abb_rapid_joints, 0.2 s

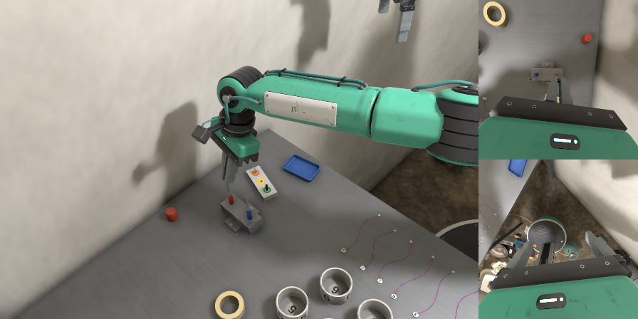R joints -27 133 44 124 -54 77 -125, 435 -249 299, 0 0 -100, 0 -100 0, 110. L joints 95 -13 -117 25 102 -75 68, 823 -31 123, 26 14 -96, 50 -87 0, 5. Torso joints 639. Camera 765 568 818, 3 -68 -73, -99 7 -11
T_ROB_R: MoveAbsJ [-26.6,132.6,43.5,123.9,-53.9,76.6,-124.9], vmax, fine, tool0;
T_ROB_R: g_MoveTo 110.0;
T_ROB_L: MoveAbsJ [95.0,-13.2,-117.4,25.4,102.0,-75.5,68.4], vmax, fine, tool0;
T_ROB_L: g_MoveTo 5.0;
Set_torso [638.9];

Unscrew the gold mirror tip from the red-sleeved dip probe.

T_ROB_R: MoveAbsJ [-26.6,132.6,43.5,123.9,-54.0,76.6,-125.0], vmax, fine, tool0;
T_ROB_L: MoveAbsJ [95.0,-13.0,-117.2,25.7,102.1,-75.2,68.6], vmax, fine, tool0;
T_ROB_L: g_MoveTo 0.3;
